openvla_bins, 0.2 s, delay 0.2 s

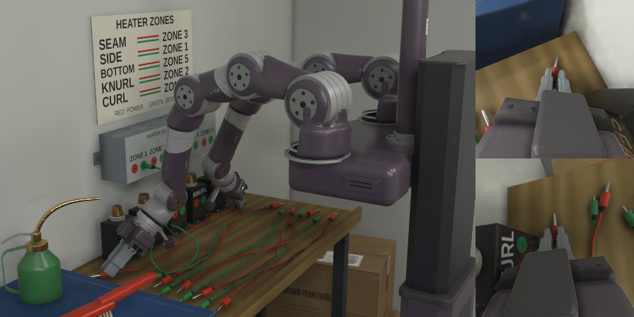R -1 133 2037, 26 51 82, 90 19 -40, 13. L -302 260 1579, -63 77 -10, -42 -23 88, 13. Base. Camera 680, -1 -97 -26

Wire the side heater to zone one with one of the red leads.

144 119 111 128 117 124 0 135 118 124 128 129 128 1 128 128 128
